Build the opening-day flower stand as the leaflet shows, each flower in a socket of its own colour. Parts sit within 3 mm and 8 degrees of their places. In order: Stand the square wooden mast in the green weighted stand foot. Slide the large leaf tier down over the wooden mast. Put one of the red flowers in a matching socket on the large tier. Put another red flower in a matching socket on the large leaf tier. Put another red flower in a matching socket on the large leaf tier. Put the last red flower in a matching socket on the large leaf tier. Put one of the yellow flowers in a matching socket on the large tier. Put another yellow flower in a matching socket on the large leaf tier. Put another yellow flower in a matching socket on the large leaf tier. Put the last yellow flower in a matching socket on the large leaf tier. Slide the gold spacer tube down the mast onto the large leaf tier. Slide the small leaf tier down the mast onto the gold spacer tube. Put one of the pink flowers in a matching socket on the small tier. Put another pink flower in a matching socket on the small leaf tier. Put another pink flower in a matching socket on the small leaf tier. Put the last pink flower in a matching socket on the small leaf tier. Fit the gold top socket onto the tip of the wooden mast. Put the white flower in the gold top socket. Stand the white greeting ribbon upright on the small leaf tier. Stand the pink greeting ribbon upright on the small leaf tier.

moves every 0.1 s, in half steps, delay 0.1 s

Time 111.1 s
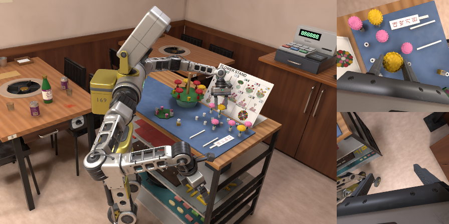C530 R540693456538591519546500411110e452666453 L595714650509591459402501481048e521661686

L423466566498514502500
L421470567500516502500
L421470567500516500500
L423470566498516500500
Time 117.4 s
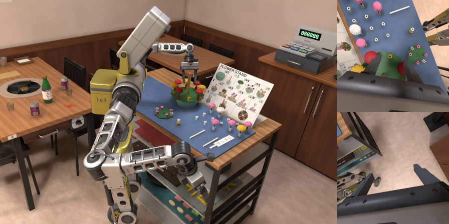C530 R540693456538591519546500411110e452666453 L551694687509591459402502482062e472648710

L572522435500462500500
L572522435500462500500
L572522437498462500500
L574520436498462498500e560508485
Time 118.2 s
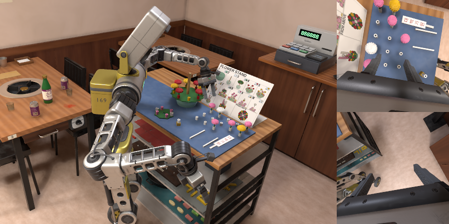C530 R540693456538591519546500411110e452666453 L582703659529591469425501433062e497654704

L570520437500462500500e569512458
L570522437500462500500
L572522439500464500500
L572522439500464500500
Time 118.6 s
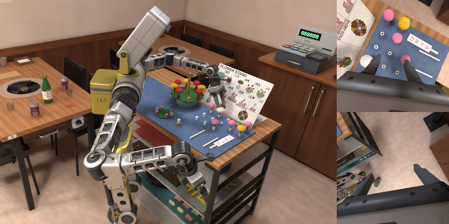C530 R540693456538591519546500411110e452666453 L597708646536591478446500416062e512657695

L570520437500462498500
L570520437500462498500
L571520439500462500500
L569520440500462500500
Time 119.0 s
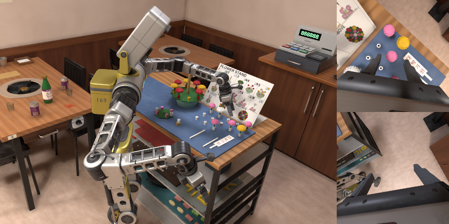C530 R540693456538591519546500411110e452666453 L612713632540591488471500404062e527660679

L562522445500466500500
L550524456502472500500
L535524472502480500500
L518524488
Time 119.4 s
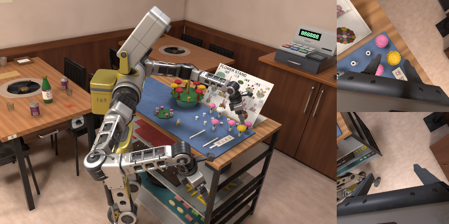C530 R540693456538591519546500411110e452666453 L624717621542591498494500400062e537662659

L506518499
hold
L500502500
hold
hold
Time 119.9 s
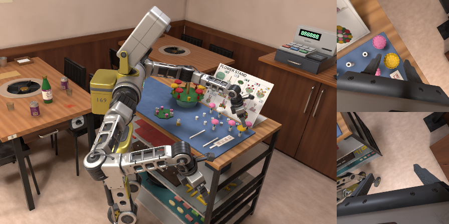C530 R540693456538591519546500411110e452666453 L625720620542591499496501400062e538663653

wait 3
L500510500498498500500
L500524500
L500540500e498512492
L500548500500500498500
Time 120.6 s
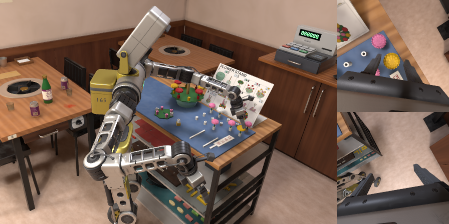C530 R540693456538591519546500411110e452666453 L625724620542591498497500400062e538664653

L500540500
L500528500
L500512500
hold
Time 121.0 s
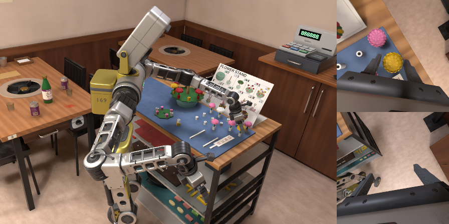C530 R540693456538591519546500411110e452666453 L625731620542591498497500400062e538668651

hold
L500500500500500500479
hold
hold
hold
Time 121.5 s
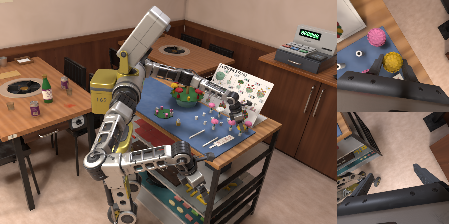C530 R540693456538591519546500411110e452666453 L625732620542591498497499400049e538668651

L500498500500500500490
L500490500500500500490
L500478500
L500464500
L498452502
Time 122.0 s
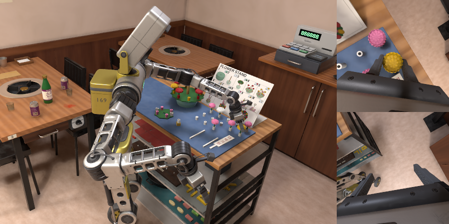C530 R540693456538591519546500411110e452666453 L625729620543590498497499400049e538667652

L493436508500498500500
L483424516
L464424533500496500500e484460567
L444434551500492502500
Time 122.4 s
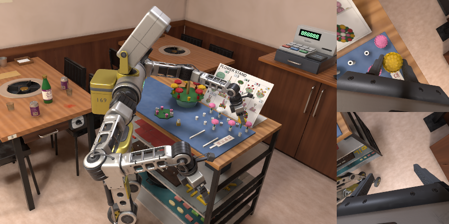C530 R540693456538591519546500411110e452666453 L624716622543590499498500400049e537661658

L429456567500490502500
L420476573500490502500
L416488576498490502500
L416492576498490502500
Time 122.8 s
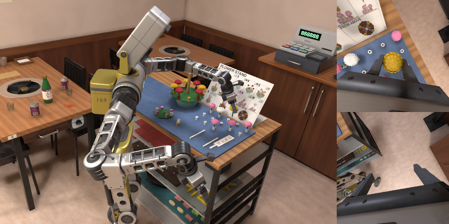C530 R540693456538591519546500411110e452666453 L610706635543590502504500400049e529656677

L417494578500490502500
L417494578500490502500
L416492576500490502500e416484566
L416492576500490500500
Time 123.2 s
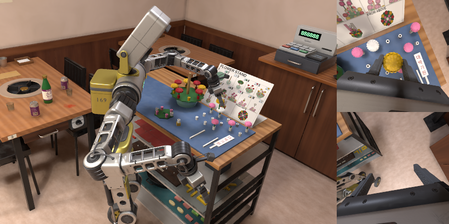C530 R540693456538591520546500411110e452666453 L592704651542590505511500401049e513655694

L416492576500490500500
L417494578500490502500
L417494578500490502500
L416492576500490502500
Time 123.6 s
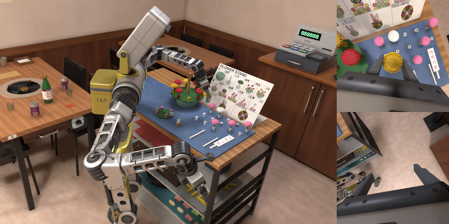C530 R540693456538591519546500411110e452666453 L574702667542590508518500402049e493652705

L420490573500490502500
L425494568500490502500
L440504554500492500500
L459514538500494500500
